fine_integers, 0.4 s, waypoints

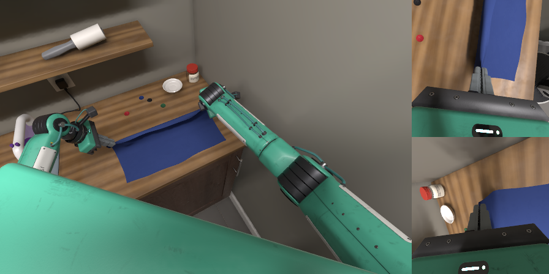R 710 182 955, 51 20 -84, -63 -58 -52, 2. L 431 481 959, 39 -33 -86, -72 -69 -6, 2. Camera 123 24 1637, 53 16 -83, 28 -96 0
70964,18224,95514,-24094,11437,-5488,180,43136,48084,95942,26503,-11667,7528,181

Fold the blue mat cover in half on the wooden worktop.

66864,14447,92000,-26800,12242,-4319,239,38979,44068,92240,26075,-11036,6568,222
